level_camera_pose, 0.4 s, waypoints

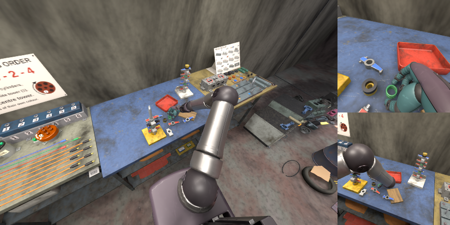R 10 773 637, -44 86 -25, -50 0 87, 20, tips 14 22 124, 15 71 125, 7 43 73, -10 41 64, -22 40 57. Base. Head -19 48. Camera 1638, 0 75 66, 100 0 0
R503693409456586475450500587020t500500500i500500500m500500500r500500500l500500500 B500500500 E500500

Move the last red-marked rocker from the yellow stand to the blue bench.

R502692409456586475450500587020i500499500m500501501r500499502l501500502
